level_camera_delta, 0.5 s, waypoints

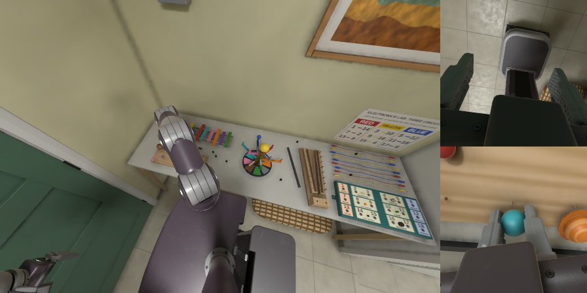R -272 897 524, 0 100 0, -100 0 0, 27. L -506 610 -100, 0 100 0, 26 0 97, 94. Base. Head -75 58. Camera 922, 0 85 53, 100 0 0

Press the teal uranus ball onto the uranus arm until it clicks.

R537440502500508500473 L500500500 B500500500
